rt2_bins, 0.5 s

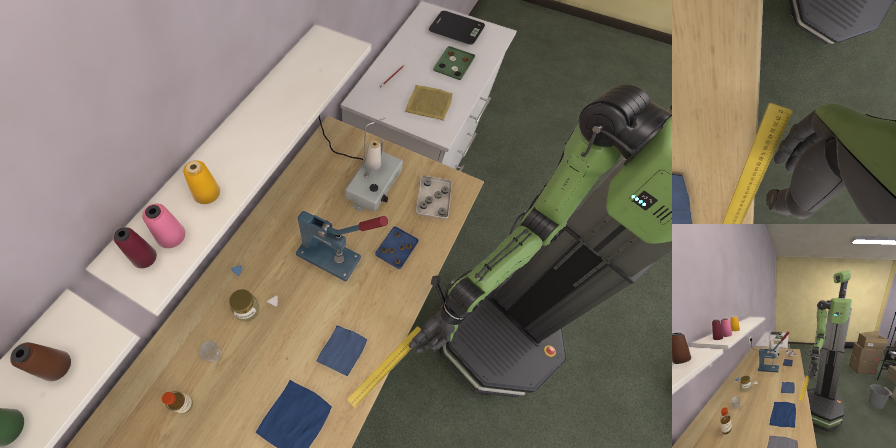R 546 -134 930, 91 -6 -40, -38 23 -90, 29, tips 15 25 124, 24 69 125, 6 69 126, -10 40 67. Camera 881 -30 2124, -29 -40 -87, -78 62 -2

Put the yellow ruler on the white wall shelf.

0 108 121 95 124 73 122 176 128 128 128 128 128 128 128 128 128 128 128 128
